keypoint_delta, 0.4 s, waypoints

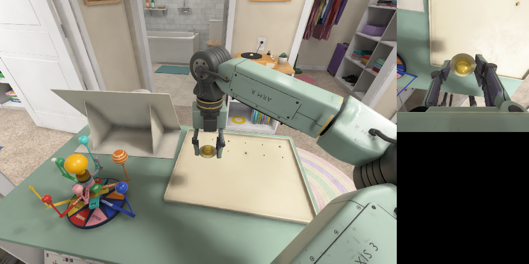R 28 369 399, 1 100 0, 100 -1 2, 51. Base. Camera 531, 0 61 79, 100 0 0

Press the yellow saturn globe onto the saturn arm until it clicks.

R351464441507500499489501498 B500500500
